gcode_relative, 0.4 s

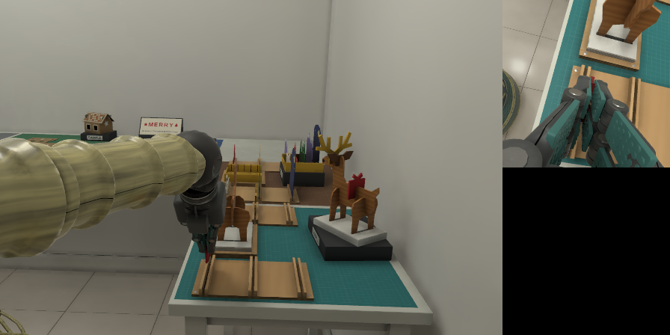R 601 106 85, -5 58 -81, 100 9 0, 4. Camera 803 -642 428, -16 95 -25, 99 17 3

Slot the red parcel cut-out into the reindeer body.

G91 G1 X1.8 Y30.5 Z65.5 A0.0 B-0.5 C-21.1 S0.0
